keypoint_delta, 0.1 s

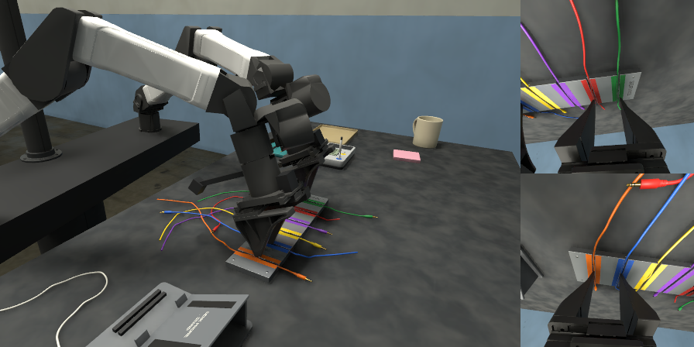R 12 337 472, 34 91 -24, 47 6 88, 43. L 96 319 635, 46 86 -20, 47 -5 88, 43. Camera 361, 1 40 92, 100 -2 0

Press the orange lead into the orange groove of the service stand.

R500499500497500496501501504 L500501500
